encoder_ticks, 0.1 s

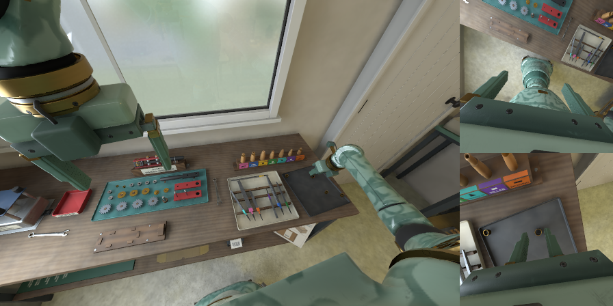R joints 8 43 10 81 68 -84 18, 443 -552 750, 33 -4 -94, -14 -99 0, 33. L joints 145 29 -105 120 159 -95 111, 339 86 1156, 1 -1 -100, 0 -100 1, 110. Torso joints 313. Base. Camera 152 -25 1349, 65 -21 -73, -30 -95 0
2137,2533,2166,2973,2824,1093,2257,33,3694,2378,856,3409,3852,962,3308,110,313,0,0,2048

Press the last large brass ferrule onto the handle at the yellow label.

2145,2522,2156,2944,2807,1121,2232,33,3694,2378,855,3409,3851,962,3308,110,313,0,0,2048
